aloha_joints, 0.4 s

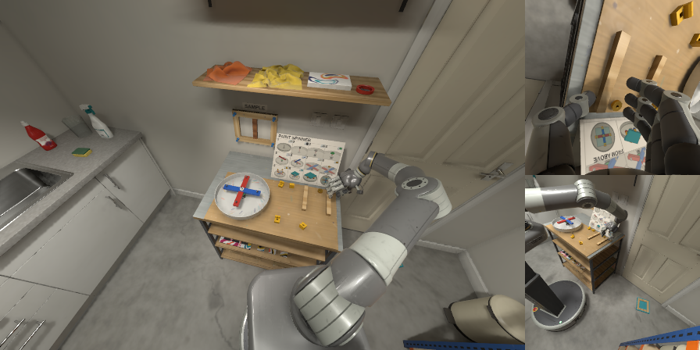R joints 62 76 44 63 -47 82 -140, 597 -326 923, 1 45 -89, 3 89 45, 51, tips 0 -42 176, 30 32 178, 0 32 178, -30 32 178. Torso joints 892. Base. Camera 19 149 1760, 67 -6 -74, -9 -100 0
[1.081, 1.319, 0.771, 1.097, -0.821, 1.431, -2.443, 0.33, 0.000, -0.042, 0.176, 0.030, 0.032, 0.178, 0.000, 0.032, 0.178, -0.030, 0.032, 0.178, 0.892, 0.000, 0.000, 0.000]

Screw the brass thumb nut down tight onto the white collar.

[1.018, 1.296, 0.750, 1.102, -0.873, 1.414, -2.471, 0.28, 0.000, -0.034, 0.176, 0.030, 0.030, 0.178, 0.000, 0.031, 0.177, -0.030, 0.030, 0.178, 0.892, 0.000, 0.000, 0.000]
